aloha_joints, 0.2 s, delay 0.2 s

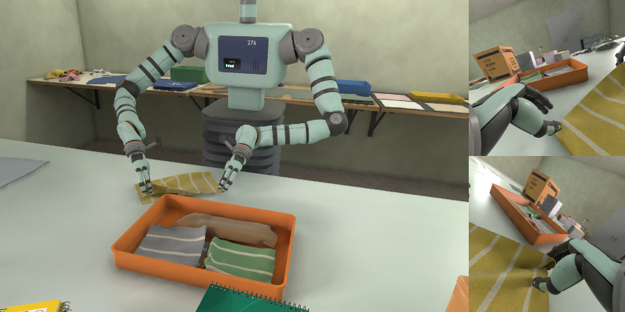R joints 30 48 -47 89 61 -27 22, 515 -178 30, 12 32 -94, 88 41 25, 25, tips 13 21 104, 18 59 105, 4 58 105. L joints 34 30 -75 105 0 -85 147, 425 25 29, 38 -40 -83, -91 -34 -25, 25, tips 13 -21 105, 18 -58 105, 3 -58 106. Torso joints 282. Base. Camera 1253 263 470, -90 -22 -37, -25 97 3
[0.602, 0.521, -1.314, 1.833, 0.000, -1.476, 2.574, 0.31, 0.013, -0.021, 0.105, 0.018, -0.058, 0.105, 0.003, -0.058, 0.106, 0.526, 0.830, -0.813, 1.558, 1.059, -0.479, 0.386, 0.31, 0.013, 0.021, 0.104, 0.018, 0.059, 0.105, 0.004, 0.058, 0.105, 0.282, 0.000, 0.000, 0.000]

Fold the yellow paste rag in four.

[0.633, 0.559, -1.288, 1.881, 0.043, -1.478, 2.517, 0.45, 0.013, -0.013, 0.105, 0.018, -0.065, 0.105, 0.003, -0.066, 0.106, 0.565, 0.829, -0.804, 1.558, 1.074, -0.494, 0.397, 0.46, 0.013, 0.013, 0.104, 0.018, 0.066, 0.105, 0.004, 0.066, 0.105, 0.282, 0.000, 0.000, 0.000]
